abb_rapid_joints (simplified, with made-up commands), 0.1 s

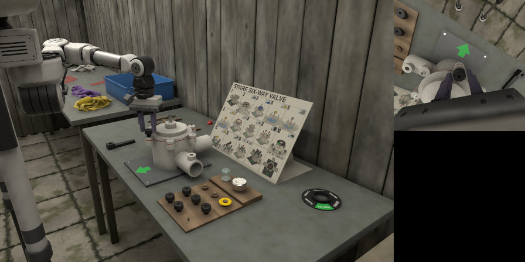R joints -70 102 88 138 80 82 -101, 562 -1 929, 0 0 -100, -55 84 0, 34. Torso joints 636. Base. Camera 50 -892 1310, 60 72 -37, 76 -65 -3
MoveAbsJ [-69.6,102.3,87.9,138.0,80.2,82.3,-101.2], v10, fine, tool0;
g_MoveTo 33.5;
Set_torso [636.2];
Set_base [0.0,0.0,0.0];

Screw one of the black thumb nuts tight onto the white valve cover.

MoveAbsJ [-69.7,104.7,88.6,138.0,79.1,80.1,-130.3], v100, fine, tool0;
